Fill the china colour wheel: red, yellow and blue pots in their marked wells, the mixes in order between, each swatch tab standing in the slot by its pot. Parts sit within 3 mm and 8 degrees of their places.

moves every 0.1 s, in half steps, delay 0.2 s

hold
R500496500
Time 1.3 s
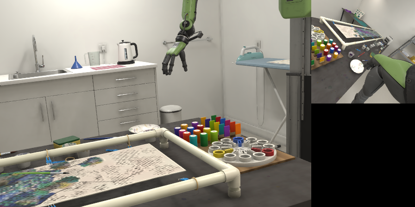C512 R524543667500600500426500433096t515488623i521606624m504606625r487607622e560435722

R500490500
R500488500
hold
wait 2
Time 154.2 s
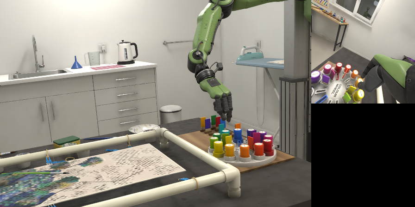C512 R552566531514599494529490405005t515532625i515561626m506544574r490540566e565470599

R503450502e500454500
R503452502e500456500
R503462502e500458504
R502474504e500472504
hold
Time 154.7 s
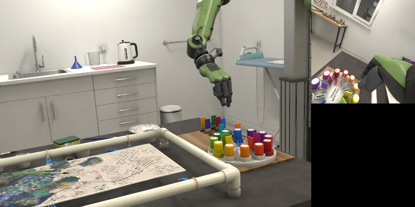C512 R552554531514599494529490405005t515532625i515561626m506544574r490540566e565458599

hold
hold
R499500497
hold
R501500506500498500500
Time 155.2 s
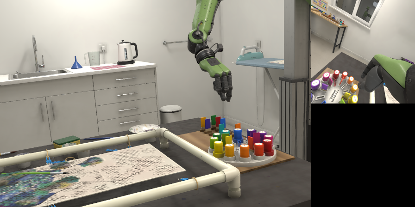C512 R552552531513599494529490405005t515532625i515561626m506544574r490540566e565457600

R502508523501494498500
R501518546505492496500
R504528572506488494500
R505532589506484494500
R507534597506484494500
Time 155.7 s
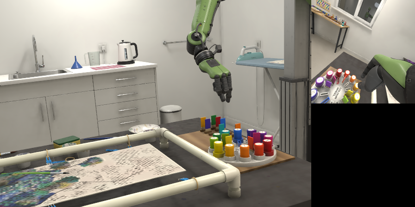C512 R553554537515599496533491406005t515532625i515561626m506544574r490540566e565458603

R507534597505486496500
R507536597503488499500
R508540595502490501500
R510546592498494506500
R510556585495500511500
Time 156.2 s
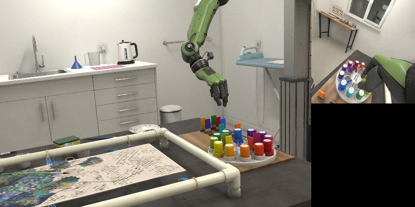C512 R554564563518598501544493411005t515532625i515561626m506544574r490540566e565463614

R512564567491504518500
R511568545489508521500
R508558524490508520500
R503540509493508515500
R500520500
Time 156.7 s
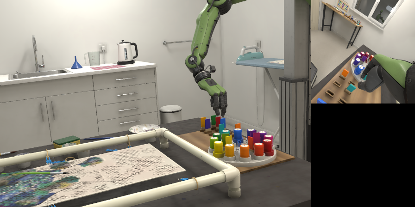C512 R557580580505600494543493410005t515532625i515561626m506544574r490540566e571474628

hold
hold
hold
R503512499498504503500t500506500i501494500
R503526499495506508500
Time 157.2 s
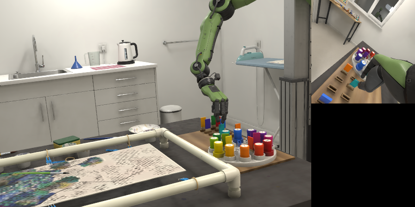C512 R557583580500600492541493409005t515532625i515561626m506544574r490540566e572476630

R503528499495506508500t500506500i501493500
R502520501496504507500t500505500i501494499
R502512501t500505500
R500504500t501504498i501494498m500500499
Rt501508497i501492498m501500497r500500497
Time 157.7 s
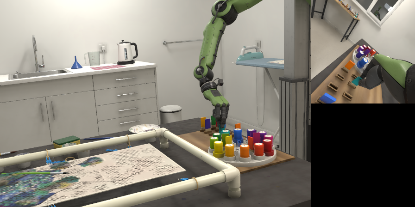C512 R557589580494599488537492408000t515538625i517554626m506544575r490540566e575482632

R498498499
R498490496505504496500t501508497i501491497m500500497r500500497
R494480494512506493500m500500497r500500497
R493468488518510490500
R494462484524514489500i501493498m500500497r500501497
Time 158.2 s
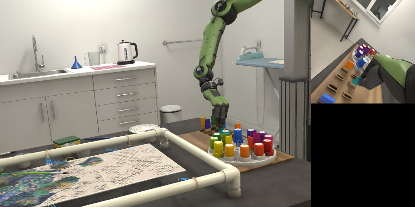C512 R556587580496600492535494407000t515538625i516552626m506544570r490540562e574479631

R494462480527516491500
R495464475528520494500t501508498m500500497
R496468462524524499500
R499472447519526503500
R501476432513530506500
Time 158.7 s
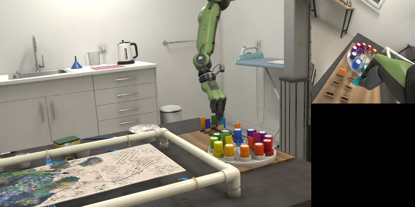C512 R555578574503599515519514403000t515538625i516552626m506544566r490541559e566463618

R503478426507532512500
R506482432502534516500
R509486446497534515500
R509490463495534516500
R508492477492532516500
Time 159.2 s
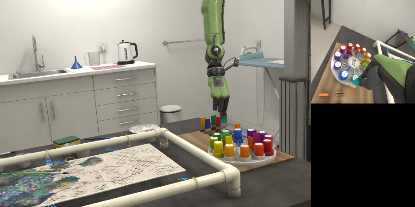C512 R556572558498598520489520403000t515538625i516552626m506544566r490541559e564455604

R509496487490532515500
R510496492488534511500
R508496495486534510500
R508496495486532510500
R508498495486532507500
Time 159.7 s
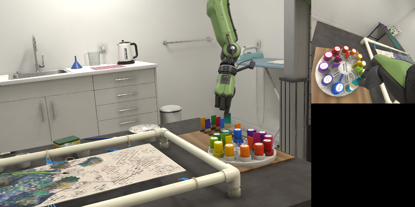C512 R557571554492599513458508410000t515538625i516552626m506544566r490541559e564458607

R509498494486534507500
R505502492487534506500
R506504490485534505500
R506508487488534504500
R506512487489536502500
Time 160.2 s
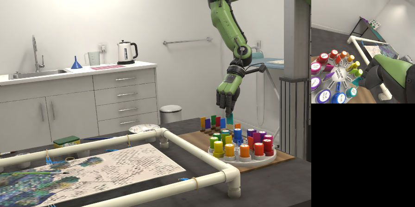C512 R559571552488599504433495426000t515538625i516552626m506544566r490541559e567470617

R504518491492536502500
R502524494494536501500
R502528497499536502500t502509497i501494498r500501499
R502528497503534502500
R502522497503526502500
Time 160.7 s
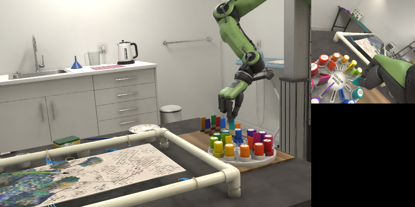C512 R560577550487599502413490452000t515538625i516552626m506544566r490542559e577489621

R502514497503518502500
R501508498502510501500
R500502500
hold
R500498500500500500500
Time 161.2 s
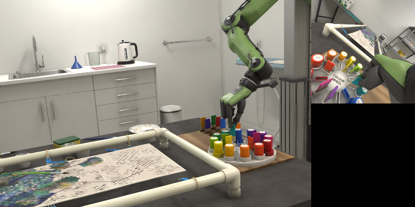C512 R560580549487599506407490466000t515537625i517551626m506544566r490542558e583497619

R500500500
R497502501498504499500
R493504503497508501500
R496504502
R499506502498502499500
R500510500
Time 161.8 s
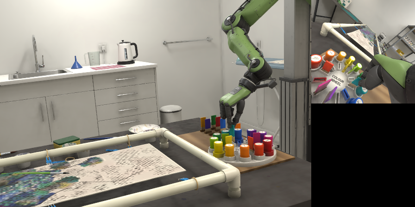C512 R559581550488599506405490469000t515537625i517551626m506544566r490542558e583498619

R498512499501500498500
R501508498
hold
hold
hold
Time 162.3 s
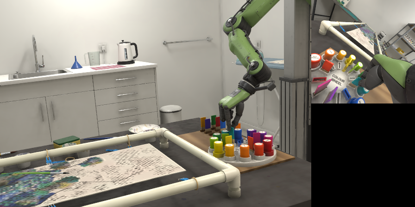C512 R559583549489599506405491469000t515537625i517551626m506544566r490542558e584499618

hold
R497502501t503514496i501494498
R497504501t503520493i502488495
R500508500t504524490i503482492m500501499r500500499
R501512498501502498500t504524490m500501498
R501514498m500501498r500501499
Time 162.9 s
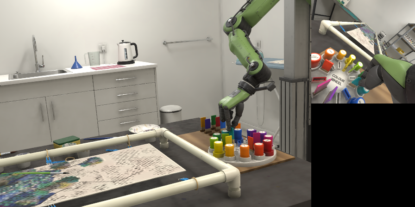C512 R559583550489599506405491469000t515538625i517551625m506544566r490542558e585499618

R501512498499500497500t503521491i502480491m500500498r500501499
R500508500
hold
hold
R500506500t504516494i503484494
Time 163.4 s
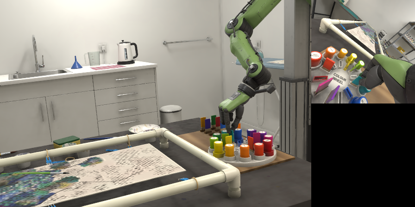C512 R559586549490599506405493470000t515541624i516553626m506545563r490543556e586501618

Rt501505498i501495498
Rt500499500i500501500
Rt500497500i499501500
R499502502t500496500i499502500
R499498502t500496500i499504500
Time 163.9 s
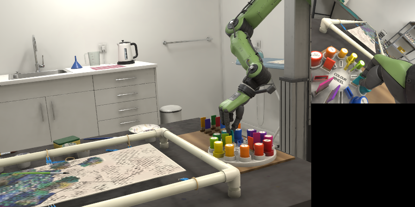C512 R559586549491599506405493470000t514539624i516555626m506545563r490543556e586501618

R500490500497492501500t500494500i499507499m500499505r500498504
R500486500496484500500t500497500i499505499m500499504r500499505
R500482504496476500500t501498500m500499507r500499505
R500480512497470498500i500501500m500500505r500499505
R500480522498464496500m500500505r500499504
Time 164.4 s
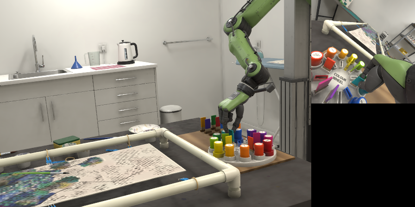C512 R559585550491599503407493463004t514533624i515561625m507544567r490542560e583496620

R500482529502462494500r500499503
R501488532504462493500m500500502
R501492532505464492500m500500502
R500496533508466491500r500500501
R500498533509466489500
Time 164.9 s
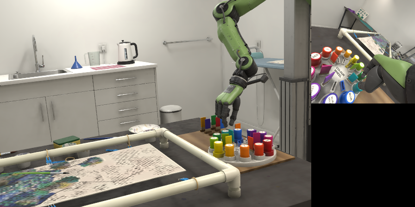C512 R559580556494600502424497435005t515533624i516562625m507543573r490540565e572479624

R500500533510466488500
R500500533511466486500
R500500533510466485500
R497500534511466483500
R496500536508466484500
